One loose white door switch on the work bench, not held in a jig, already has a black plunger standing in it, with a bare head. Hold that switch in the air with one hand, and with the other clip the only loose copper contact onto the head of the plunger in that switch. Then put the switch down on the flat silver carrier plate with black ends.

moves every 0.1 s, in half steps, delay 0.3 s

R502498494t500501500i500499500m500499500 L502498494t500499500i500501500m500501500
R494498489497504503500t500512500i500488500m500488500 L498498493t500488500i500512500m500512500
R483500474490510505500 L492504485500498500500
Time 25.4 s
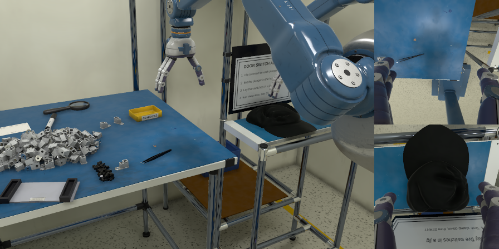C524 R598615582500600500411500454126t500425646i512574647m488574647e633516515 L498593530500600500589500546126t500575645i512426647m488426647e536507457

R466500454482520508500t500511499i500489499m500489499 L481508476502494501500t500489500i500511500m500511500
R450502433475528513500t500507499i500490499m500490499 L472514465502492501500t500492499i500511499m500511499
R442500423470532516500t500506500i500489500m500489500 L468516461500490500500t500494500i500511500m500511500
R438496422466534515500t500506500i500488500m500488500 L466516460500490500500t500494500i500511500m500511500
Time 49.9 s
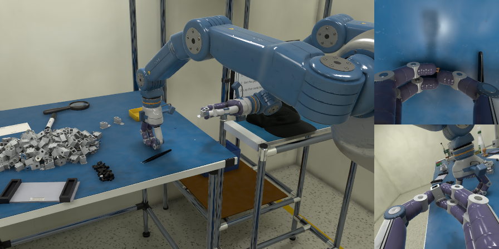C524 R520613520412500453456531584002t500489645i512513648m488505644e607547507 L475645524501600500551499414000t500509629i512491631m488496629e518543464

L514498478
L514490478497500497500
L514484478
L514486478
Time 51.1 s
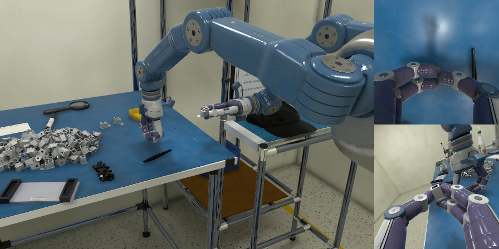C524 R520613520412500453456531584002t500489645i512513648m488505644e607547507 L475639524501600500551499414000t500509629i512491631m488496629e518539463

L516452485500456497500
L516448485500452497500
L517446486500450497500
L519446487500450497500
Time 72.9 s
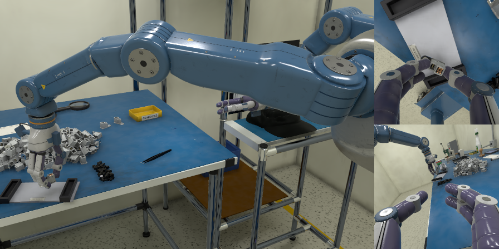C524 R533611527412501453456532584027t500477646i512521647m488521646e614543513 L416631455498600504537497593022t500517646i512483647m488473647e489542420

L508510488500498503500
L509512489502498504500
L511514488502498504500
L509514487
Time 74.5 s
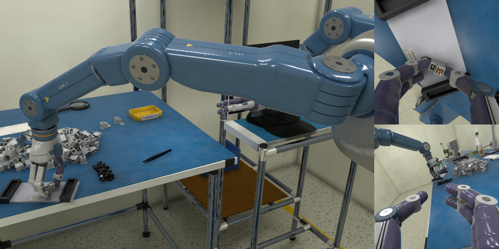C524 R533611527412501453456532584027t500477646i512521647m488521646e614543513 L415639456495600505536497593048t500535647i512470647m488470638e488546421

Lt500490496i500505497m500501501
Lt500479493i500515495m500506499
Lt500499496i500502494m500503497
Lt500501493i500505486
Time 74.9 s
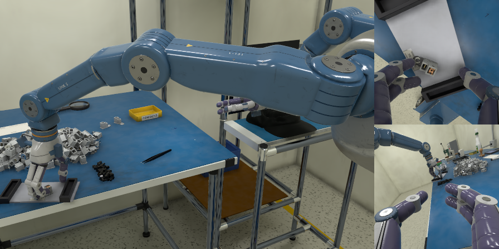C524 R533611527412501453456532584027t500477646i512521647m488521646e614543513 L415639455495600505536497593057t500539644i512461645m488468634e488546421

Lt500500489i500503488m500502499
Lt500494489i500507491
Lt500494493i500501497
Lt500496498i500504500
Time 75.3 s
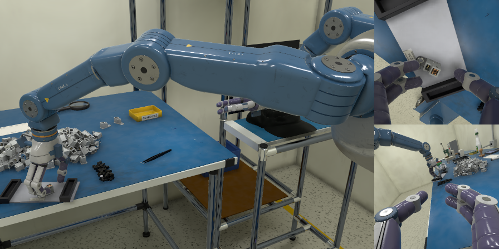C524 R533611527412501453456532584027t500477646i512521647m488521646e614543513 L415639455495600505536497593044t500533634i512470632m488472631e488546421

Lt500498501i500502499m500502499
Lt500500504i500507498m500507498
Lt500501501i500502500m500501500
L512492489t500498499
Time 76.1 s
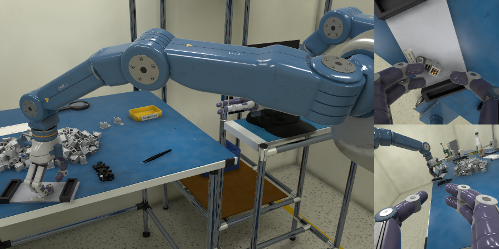C524 R533611527412501453456532584027t500477646i512521647m488521646e614543513 L416638456495600505537497593034t500526630i512476631m488476631e488545420

L530438478
L534440476
L531450479
L526462480
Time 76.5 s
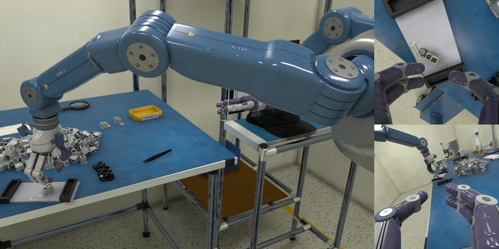C524 R533611527412501453456532584027t500477646i512521647m488521646e614543513 L419628454495600506537497593034t500526630i512476631m488475631e489535413

L521472482
L516480485
L512486486
hold
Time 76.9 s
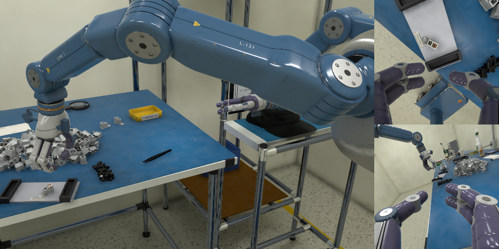C524 R533611527412501453456532584027t500477646i512521647m488521646e614543513 L423620453494600505536497593034t500526630i512476631m488475631e490528404

L508496488500498500500
hold
hold
hold
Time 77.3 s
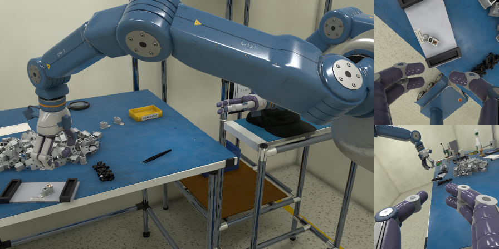C524 R533611527412501453456532584027t500477646i512521647m488521646e614543513 L424619452495600505536497593034t500526630i512476631m488475631e490527403

hold
hold
hold
hold
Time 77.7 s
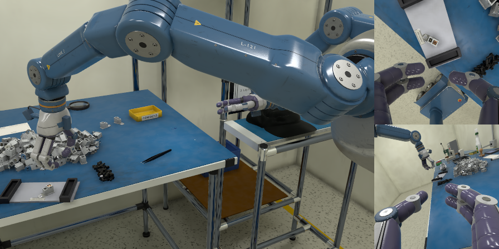C524 R533611527412501453456532584027t500477646i512521647m488521646e614543513 L424619452495600505536497593034t500526630i512476631m488475631e490528403

hold
hold
hold
hold
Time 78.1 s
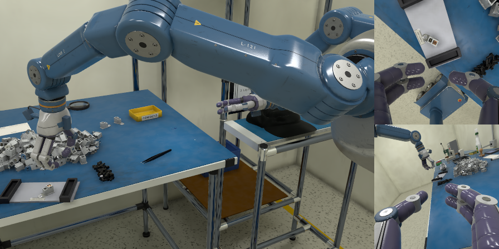C524 R533611527412501453456532584027t500477646i512521647m488521646e614543513 L424619452495600505536497593034t500526630i512476631m488475631e490528403

done
